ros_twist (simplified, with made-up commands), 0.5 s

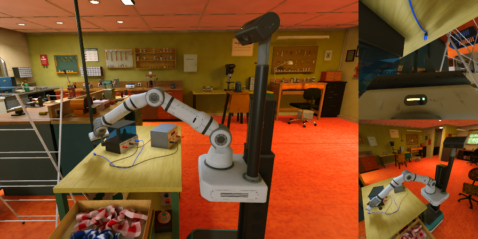R 829 -173 101, 42 -58 -70, 74 67 -11, 29. Base. Camera 224 998 569, 5 -96 -26, -100 -5 -1

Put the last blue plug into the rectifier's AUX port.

twist: {linear: {x: 0.061, y: -0.019, z: -0.033}, angular: {x: 0.11, y: -0.14, z: -0.14}}
gripper: {position: 0.029}
cmd_vel: {linear: {x: 0.000, y: 0.000}, angular: {z: 0.000}}
